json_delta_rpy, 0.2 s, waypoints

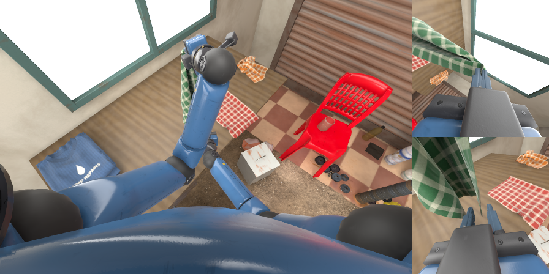R 567 33 965, 91 19 -38, 21 -98 0, 30. L 595 75 1379, 82 38 -43, 33 31 89, 2. Base. Camera 95 3 1747, 47 2 -88, 4 -100 0

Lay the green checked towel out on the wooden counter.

{"right": {"position": {"x": 23.3, "y": 5.4, "z": -9.3}, "rotation": {"roll": -0.1, "pitch": -0.1, "yaw": 0.3}}, "left": {"position": {"x": -0.5, "y": 0.5, "z": -0.5}, "rotation": {"roll": 0.0, "pitch": 0.1, "yaw": -0.2}, "grip": 0.00}, "base": {"forward": -1.2, "left": 0.3, "turn_left": 0.0}}
